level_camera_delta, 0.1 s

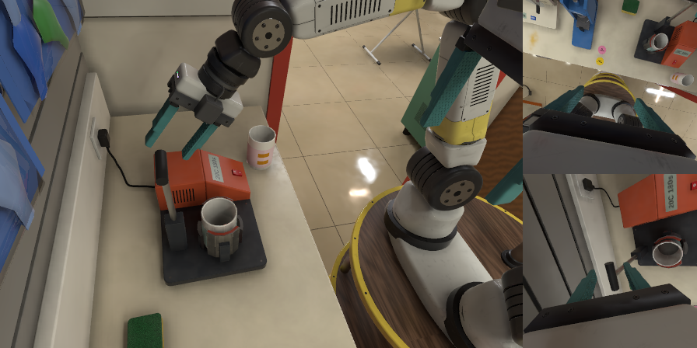R -128 410 434, -55 82 -13, 80 57 19, 60. L 244 228 263, 0 100 0, -24 0 97, 110. Camera 739, 6 73 68, 100 -9 0

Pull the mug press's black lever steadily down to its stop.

R489516497499499501490 L500500500
